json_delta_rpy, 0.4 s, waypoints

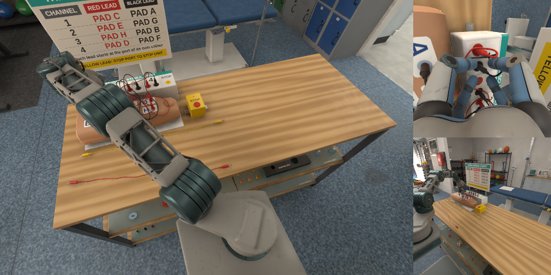R 749 390 952, 53 -1 -85, 59 -71 38, 33, tips 0 -26 158, 28 0 158, 0 26 158, -26 0 158. Base. Head -18 56. Camera 8 141 1525, 53 -17 -83, -31 -95 0

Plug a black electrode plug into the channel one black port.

{"arm": {"position": {"x": -18.9, "y": -7.0, "z": 65.4}, "rotation": {"roll": -1.7, "pitch": 0.2, "yaw": 1.3}, "grip": 0.22, "thumb": {"thumb_x": 0.0, "thumb_y": -1.4, "thumb_z": 0.0}, "index": {"index_x": -0.4, "index_y": 0.0, "index_z": -1.1}, "middle": {"middle_x": 0.0, "middle_y": 1.5, "middle_z": 0.0}, "ring": {"ring_x": -1.2, "ring_y": 0.0, "ring_z": 0.0}}, "head": {"pan": 0.1, "tilt": 0.0}}
